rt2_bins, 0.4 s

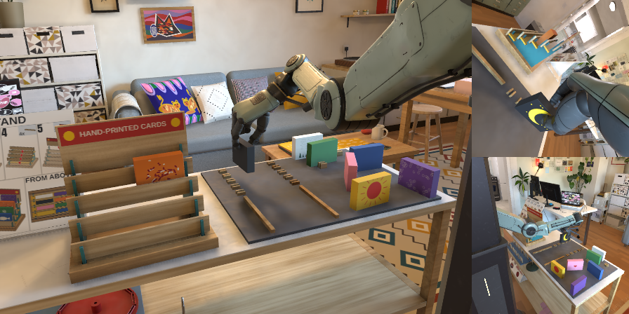R 5 -714 127, 12 -34 -93, 99 -2 13, 8, tips 20 38 148, 21 75 149, 8 54 76, -13 51 67. Base. Camera 460 200 469, -40 -85 -35, -90 44 -4

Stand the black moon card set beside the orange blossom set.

0 137 145 168 133 128 105 255 128 128 128 128 128 128 128 128 128 128 128 128 128 128 128
